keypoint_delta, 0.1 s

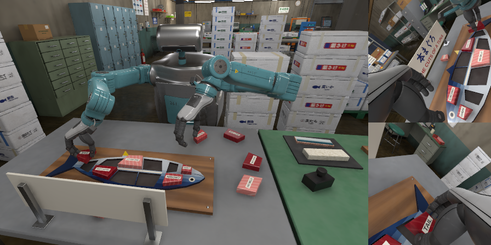R -370 416 542, 1 100 0, -100 1 7, 40, tips 16 16 124, 21 72 126, 4 71 126. L 9 319 493, 0 100 -1, 67 1 75, 45, tips 15 -16 124, 21 -77 126, 4 -77 126. Base. Camera 492, -1 48 88, 100 2 0

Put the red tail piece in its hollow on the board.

R499509497483500497514500500t500507499i500498500m500497499 L500500500500500500500500500t500500500i500500500m500500500 B500500500
